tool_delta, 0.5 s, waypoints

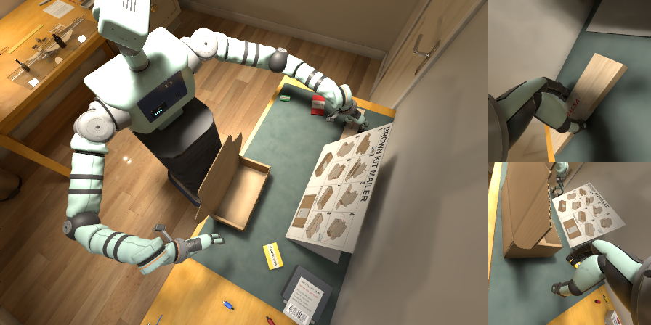R -165 765 75, 13 99 4, 96 -14 26, 50, tips 13 8 104, 18 70 105, 3 71 105. L 408 867 563, 12 97 23, -89 0 46, 49, tips 13 -10 104, 18 -72 105, 3 -72 105. Base. Camera 1734, -7 91 42, 100 7 0

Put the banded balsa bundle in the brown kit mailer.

R500500500500500500501t500500500m500500500 L492534440508500530485t500487498i500508500m500506499 B500500500
